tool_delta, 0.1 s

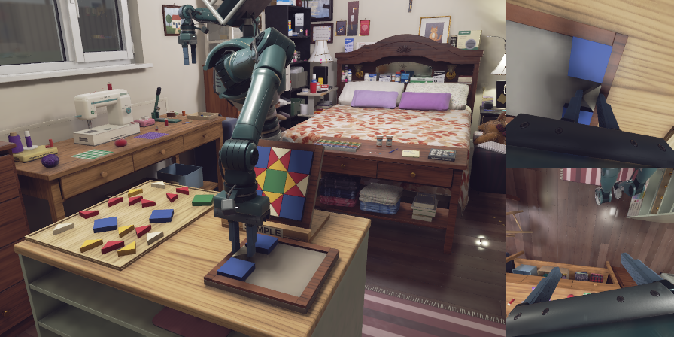R -284 81 1845, 0 100 0, -13 0 -99, 110. L -33 424 754, 0 100 0, -89 0 46, 27. Base. Camera 461, -1 31 95, 100 3 0

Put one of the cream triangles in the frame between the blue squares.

R500500500 L501501501500500500515 B500500500
